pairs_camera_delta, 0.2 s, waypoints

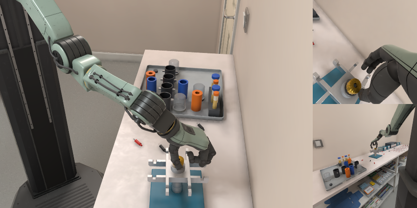R 96 171 1018, 0 81 58, 98 -12 16, 52, tips 11 24 147, 31 95 150, 9 95 150, -13 49 79. Base. Camera 883, 0 -81 -58

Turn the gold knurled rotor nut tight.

position x=-19 y=-2 z=+5 rotation rx=+0.1 ry=+0.0 rz=+0.0 grip=+9 thumb thumb_x=+5 thumb_y=-10 thumb_z=+1 index index_x=+0 index_y=+0 index_z=+0 middle middle_x=+0 middle_y=+0 middle_z=+0 ring ring_x=+0 ring_y=+0 ring_z=+0 | base forward=+0 left=+0 turn_left=+0.0
